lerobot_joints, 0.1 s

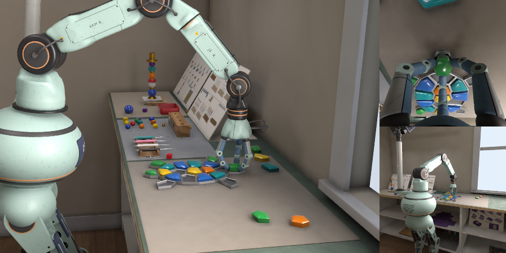R joints 16 53 81 2 41 100, 553 -164 828, -1 0 -100, -47 -88 0, 34, tips 0 -25 146, 22 13 146, -22 13 146. Torso joints 308. Base. Camera 97 -1632 1362, 20 94 -26, 98 -20 2
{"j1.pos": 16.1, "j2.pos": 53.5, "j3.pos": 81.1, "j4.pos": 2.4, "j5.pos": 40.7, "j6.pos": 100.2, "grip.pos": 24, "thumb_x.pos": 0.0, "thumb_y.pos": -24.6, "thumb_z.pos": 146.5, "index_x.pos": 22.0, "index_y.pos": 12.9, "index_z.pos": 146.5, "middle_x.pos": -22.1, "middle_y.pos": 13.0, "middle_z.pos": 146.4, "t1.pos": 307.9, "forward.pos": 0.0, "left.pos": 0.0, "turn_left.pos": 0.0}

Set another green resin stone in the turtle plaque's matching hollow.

{"j1.pos": 16.1, "j2.pos": 53.5, "j3.pos": 81.0, "j4.pos": 2.4, "j5.pos": 40.7, "j6.pos": 100.2, "grip.pos": 26, "thumb_x.pos": 0.0, "thumb_y.pos": -26.6, "thumb_z.pos": 146.4, "index_x.pos": 24.1, "index_y.pos": 13.4, "index_z.pos": 146.5, "middle_x.pos": -24.2, "middle_y.pos": 14.6, "middle_z.pos": 146.4, "t1.pos": 307.9, "forward.pos": 0.0, "left.pos": 0.1, "turn_left.pos": 0.0}
